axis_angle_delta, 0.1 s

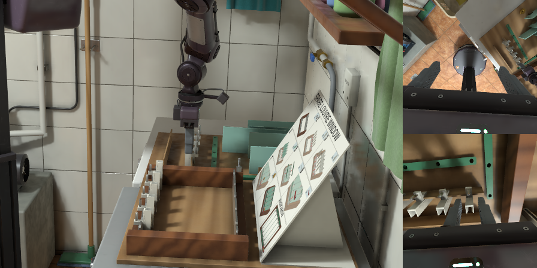R 321 -335 82, 0 0 -100, -71 -71 0, 30. L 482 36 479, 0 0 -100, 0 -100 0, 110. Base. Camera -783 -1547 669, 65 69 -32, 73 -68 4

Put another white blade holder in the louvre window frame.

right position: 0.0 0.0 0.0; gripper: 0.0
left position: 0.0 0.0 0.0; rotation: 0.16 0.99 0.04 0.1
base: 0.0 0.0 0.0
